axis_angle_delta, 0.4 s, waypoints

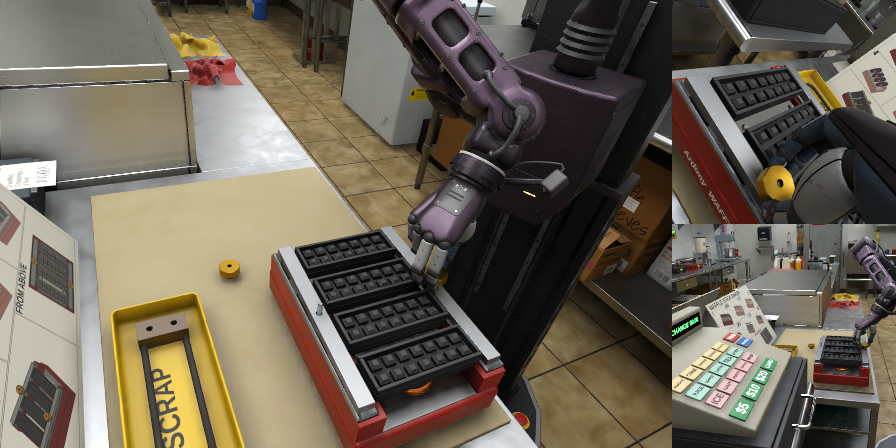R 385 35 113, 0 0 -100, 100 1 0, 21, tips 9 22 104, 20 55 105, 6 55 105, -8 35 47, -18 35 43. Base. Camera 797 207 484, -62 -51 -60, -70 71 11

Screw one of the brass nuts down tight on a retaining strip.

position: 0.0 0.1 0.0; rotation: -0.13 0.22 -0.97 1.2; gripper: 0.5; thumb: 1.0 1.3 -0.3; index: -0.1 -0.7 -0.2; middle: -0.1 -0.5 -0.1; ring: 0.0 -0.1 0.1; little: 0.0 0.0 0.0
base: 0.0 0.0 0.0
